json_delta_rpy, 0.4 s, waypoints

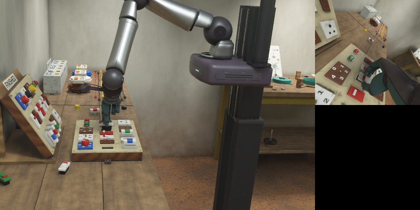R 496 -1 74, 0 0 -100, 0 -100 0, 19, tips 15 29 124, 24 64 126, 6 63 125, -10 43 56, -22 41 51. Base. Camera 549 1355 559, -18 -94 -28, -98 17 6

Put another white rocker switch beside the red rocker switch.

{"arm": {"position": {"x": 1.5, "y": -3.5, "z": -1.6}, "rotation": {"roll": 0.7, "pitch": 0.1, "yaw": 0.5}, "grip": 0.04, "thumb": {"thumb_x": 1.2, "thumb_y": 16.5, "thumb_z": -5.4}, "index": {"index_x": -1.2, "index_y": -8.6, "index_z": -2.3}, "middle": {"middle_x": -0.5, "middle_y": -8.7, "middle_z": -3.3}, "ring": {"ring_x": -0.3, "ring_y": -0.5, "ring_z": 0.1}, "little": {"little_x": 0.6, "little_y": -0.4, "little_z": 0.4}}, "base": {"forward": 0.1, "left": 0.1, "turn_left": 0.0}}
